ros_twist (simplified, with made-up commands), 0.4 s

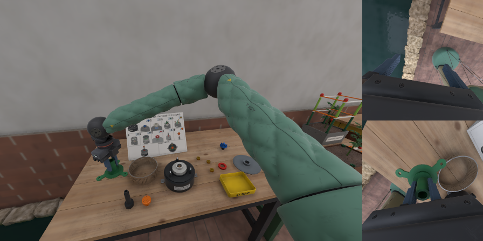R 657 207 178, -1 -1 -100, 86 -50 -1, 27. L 387 578 342, 0 0 -100, 0 -100 0, 110. Base. Camera 149 -12 641, 88 -20 -44, -21 -98 1

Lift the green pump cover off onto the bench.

right_twist: {linear: {x: -0.002, y: 0.116, z: -0.179}, angular: {x: 0.00, y: 0.00, z: 0.00}}
right_gripper: {position: 0.000}
left_twist: {linear: {x: 0.000, y: 0.000, z: 0.000}, angular: {x: 0.00, y: 0.00, z: 0.00}}
left_gripper: {position: 0.110}
cmd_vel: {linear: {x: 0.000, y: 0.000}, angular: {z: 0.000}}
